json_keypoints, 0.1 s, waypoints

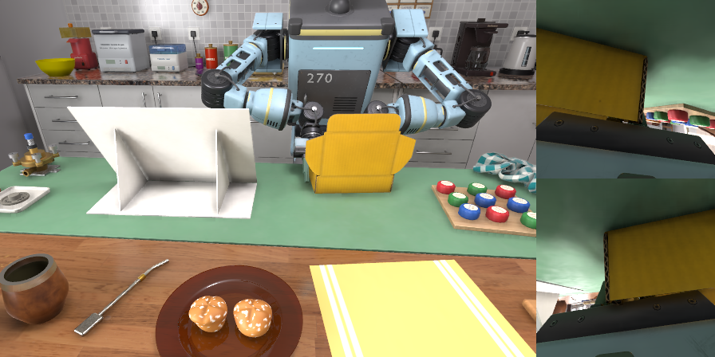R 503 -85 20, 69 4 -73, -11 99 -4, 30. L 479 124 23, 71 7 -70, -9 100 0, 9. Base. Camera 1360 -161 442, -89 -6 -44, -7 100 0
{"right": {"points": [420.2, -90.0, 107.6, 505.2, -109.3, 21.6, 499.8, -60.1, 19.4]}, "left": {"points": [394.4, 115.9, 107.7, 477.8, 138.1, 23.1, 480.5, 109.5, 23.2]}, "base": [0.0, 0.0, 0.000]}

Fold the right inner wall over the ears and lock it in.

{"right": {"points": [419.5, -102.3, 104.6, 508.0, -121.3, 22.1, 502.4, -72.9, 19.4]}, "left": {"points": [393.7, 122.2, 97.4, 477.3, 144.6, 13.2, 480.0, 118.3, 13.1]}, "base": [-0.1, 0.1, 0.000]}
